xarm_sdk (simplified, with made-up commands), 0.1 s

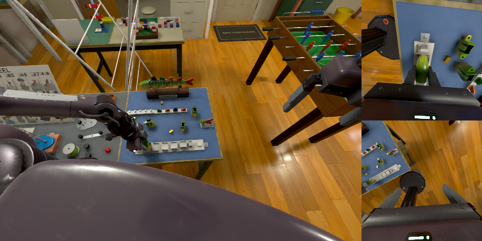R 386 -218 1229, 0 0 -100, 0 -100 0, 110. L 306 258 861, 7 -20 -98, 93 37 0, 28. Base. Head 18 59. Camera 119 21 1499, 49 16 -86, 30 -95 0
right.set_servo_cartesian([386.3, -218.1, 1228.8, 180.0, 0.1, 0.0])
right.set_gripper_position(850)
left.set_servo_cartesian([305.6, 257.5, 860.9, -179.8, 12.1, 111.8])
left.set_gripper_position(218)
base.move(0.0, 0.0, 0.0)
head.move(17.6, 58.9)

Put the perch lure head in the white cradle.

right.set_servo_cartesian([386.5, -218.2, 1228.7, 180.0, 0.1, 0.0])
left.set_servo_cartesian([305.9, 259.9, 853.2, -179.8, 12.1, 112.0])
left.set_gripper_position(2)
